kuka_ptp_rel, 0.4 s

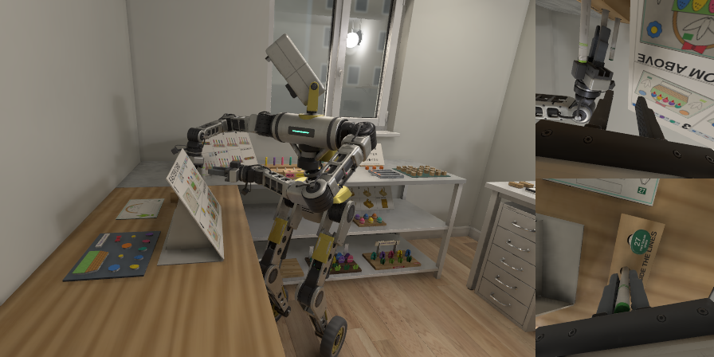R joints 105 106 -113 123 -103 78 -145, 298 -448 93, 14 -4 -99, -27 -96 0, 15. L joints 56 -3 -98 101 -33 -39 -92, 307 -286 177, 39 -92 0, 92 39 0, 34. Torso joints 358. Base. Camera 1081 583 495, -76 -58 -29, -61 79 4

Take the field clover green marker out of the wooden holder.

R: PTP_REL {A1 0.21, A2 0.14, A3 0.89, A4 0.21, A5 0.53, A6 0.97, A7 -0.12}
R: GRIP(0.2)
